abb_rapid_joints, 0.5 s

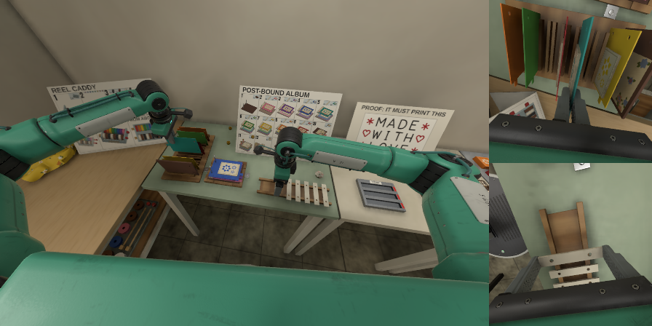R joints 72 35 -84 114 -107 91 -4, 492 -105 854, 1 0 -100, 99 -13 1, 100. L joints 81 55 -81 103 74 -91 135, 614 330 937, 16 11 -98, -99 5 -15, 5. Torso joints 605. Camera 132 4 1391, 64 4 -77, 6 -100 0
T_ROB_R: MoveAbsJ [71.6,34.9,-84.4,114.2,-106.6,91.5,-3.9], vmax, fine, tool0;
T_ROB_R: g_MoveTo 99.5;
T_ROB_L: MoveAbsJ [81.0,55.0,-81.2,102.9,74.3,-90.7,134.7], vmax, fine, tool0;
T_ROB_L: g_MoveTo 4.9;
Set_torso [605.0];

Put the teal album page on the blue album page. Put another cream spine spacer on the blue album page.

T_ROB_R: MoveAbsJ [75.2,18.8,-83.1,101.6,-104.2,94.8,-1.4], vmax, fine, tool0;
T_ROB_R: g_MoveTo 94.0;
T_ROB_L: MoveAbsJ [87.8,62.0,-76.5,107.4,84.8,-93.9,122.9], vmax, fine, tool0;
T_ROB_L: g_MoveTo 0.0;
Set_torso [601.3];
